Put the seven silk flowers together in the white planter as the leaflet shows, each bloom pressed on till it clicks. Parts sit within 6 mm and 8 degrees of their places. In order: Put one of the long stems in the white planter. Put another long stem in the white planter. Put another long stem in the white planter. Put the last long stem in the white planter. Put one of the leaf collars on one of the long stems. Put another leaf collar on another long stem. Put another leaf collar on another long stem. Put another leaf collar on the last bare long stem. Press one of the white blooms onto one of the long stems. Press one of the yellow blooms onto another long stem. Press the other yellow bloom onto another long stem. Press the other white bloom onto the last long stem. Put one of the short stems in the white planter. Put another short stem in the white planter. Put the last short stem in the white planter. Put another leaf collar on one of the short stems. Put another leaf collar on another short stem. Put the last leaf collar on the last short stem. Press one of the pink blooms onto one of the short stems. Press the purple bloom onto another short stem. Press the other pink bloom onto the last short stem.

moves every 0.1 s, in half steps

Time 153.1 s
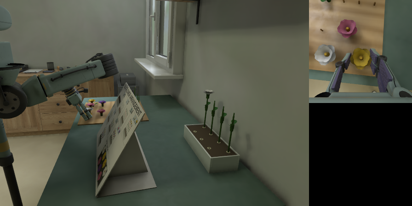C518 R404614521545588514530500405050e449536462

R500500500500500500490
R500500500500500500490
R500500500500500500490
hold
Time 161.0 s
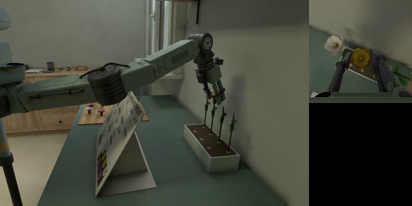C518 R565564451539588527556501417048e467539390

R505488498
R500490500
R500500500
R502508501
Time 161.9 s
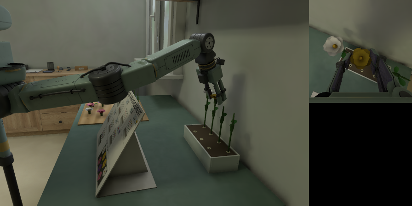C518 R565564451539588527556501417048e467539391

R500502500500500500510
R500502500500500500503
R500502500500500500505
hold
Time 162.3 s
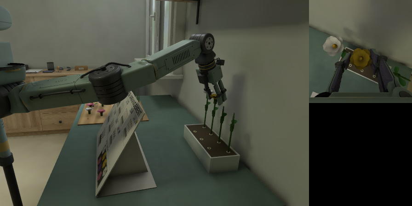C518 R565564451539588527556501417052e467539391

R500500500500500500514
hold
hold
hold
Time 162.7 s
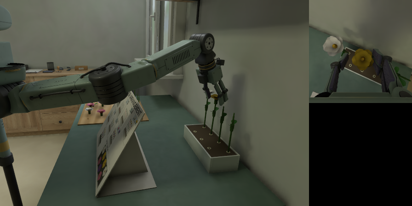C518 R565564451539588527556501417066e467539391

R500498500
R496488499
R495474496
R491460495
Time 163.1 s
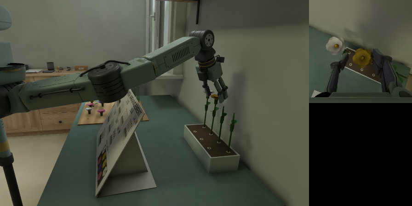C518 R564561451539588527556501417066e467537391

R487452495
R477456505
R466466518
R449480537500498500500
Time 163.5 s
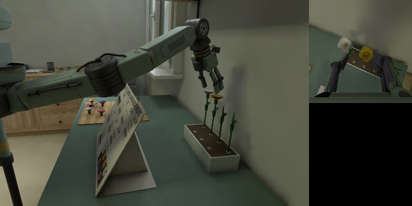C518 R558552453539588527556501417066e466533389

R433490553499496502500e496504482
R420494565499492502500
R417496569500490500500
R416496570500488500500
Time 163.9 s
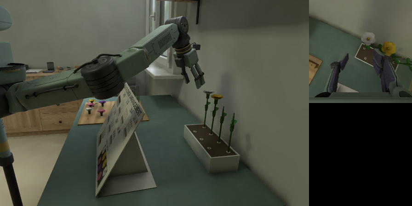C518 R543551465538588528560500420066e465533385

R414494572499486502500
R414494570499484502500
R413494574501482503500
R416494572501480503500
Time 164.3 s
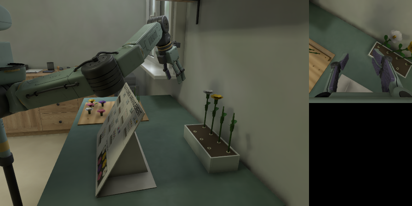C518 R522549482533588533570501428066e465532387

R413494574499478502500
R414494570500478500500
R414492572500478500500e507500536
R414494570499476502500
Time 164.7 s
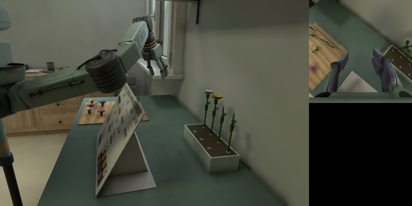C518 R505548495529588537579500439066e466531393

R413496574501474503500
R414494572502476501500
R414492570500476500500
R414494572500474500500
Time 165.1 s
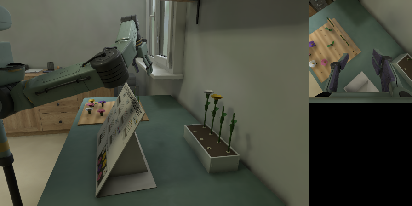C518 R484546513520588542590500456066e466529403

R414496572500474500500
R414504570500474500500
R417516569502474501500
R419534567502474501500
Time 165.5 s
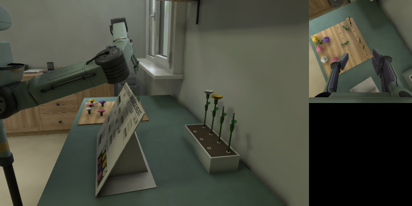C518 R467548526513588545596500473066e466529415

R426548561500476500500
R427554559500476500500e501532553
R427554559500478500500
R425554563502478501500
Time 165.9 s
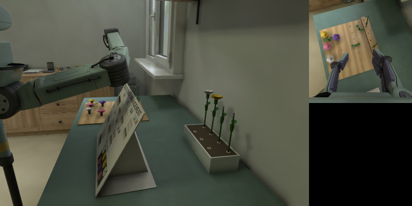C518 R448560541504588547600500492066e465534427

R423554562502480501500
R426554561500482500500
R427554559500482500500
R424554560502482501500
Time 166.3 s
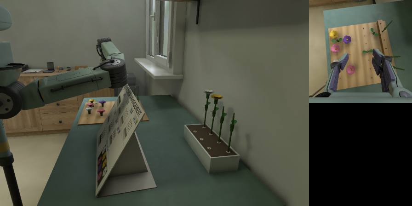C518 R432572554497588547600500506066e462539441

R426554561502486501500
R426554561500488500500
R426554561500490500500
R426554561502492501500
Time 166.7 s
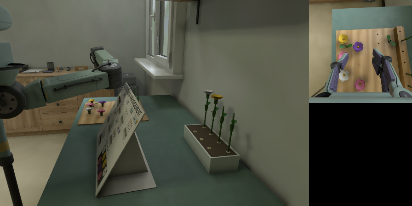C518 R417583566493589546599500515066e456544455

R428554560502494501500
R428552560
R427552559
R432548555
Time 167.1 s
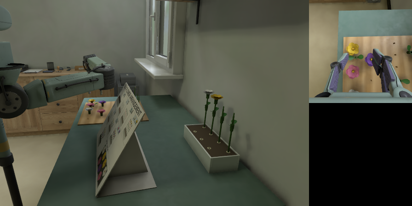C518 R401594578491589546598501518066e445549469

R444542546
R463528534
R480516521
R490506509
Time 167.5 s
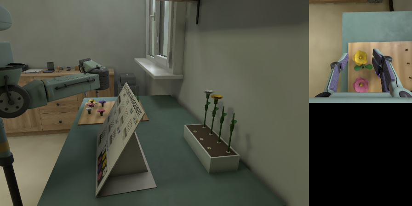C518 R392601586492588546598500517066e437552477

R497502503
hold
R500500500
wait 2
R500510500
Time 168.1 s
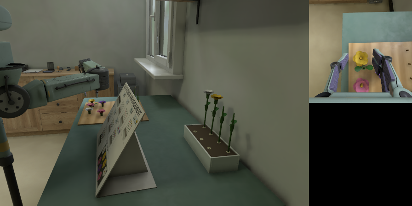C518 R391601586492588546599500517066e437552477

R500520500
R501530498500502500500
R499534497
R500536500
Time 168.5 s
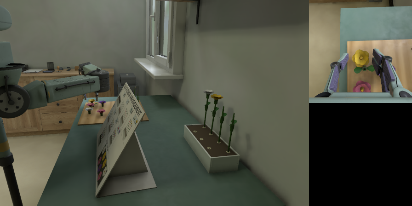C518 R391608586492588546599500516066e437555477

R500534500
R500528500
R500522500
R500512500
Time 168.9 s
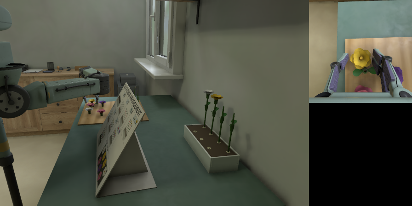C518 R391614586492588546599500516066e437558477

hold
hold
R500500500501500498460
R500500500500500500460
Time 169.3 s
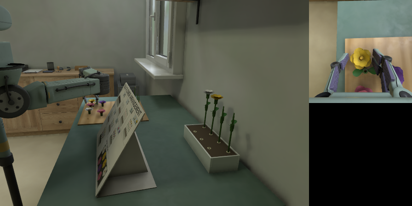C518 R391614586493588546599500516063e437558477

R500500500500500500460
R502500501500500500460
R500500500500500500460
R500500500500500500490
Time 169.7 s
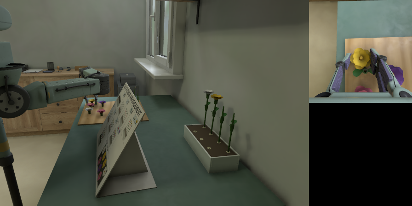C518 R391614586492588546599500516049e437558477

R500500500500500500490
R500500500500500500490
hold
hold
R500490500
